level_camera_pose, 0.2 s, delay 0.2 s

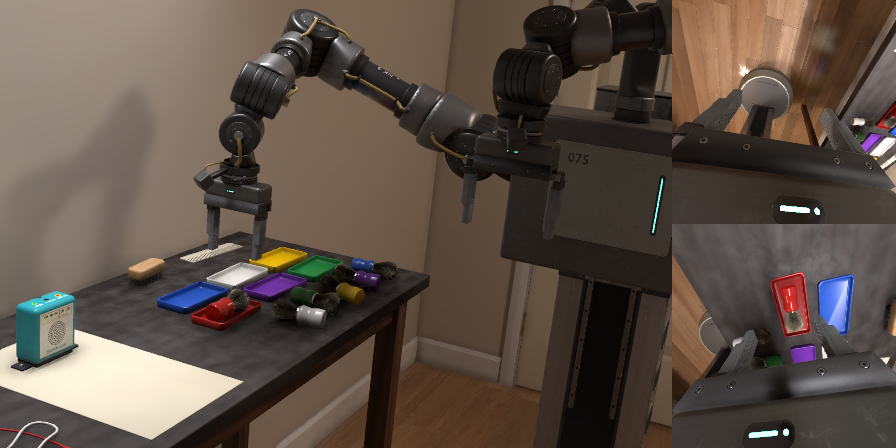R -138 482 1592, 0 100 0, -90 0 44, 80. L 275 321 1297, 0 100 0, -89 0 45, 110. Camera 622, 2 26 97, 100 -9 0
R466620648500600500410500544080 L569580574500600500411500545110

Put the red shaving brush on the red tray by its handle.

done
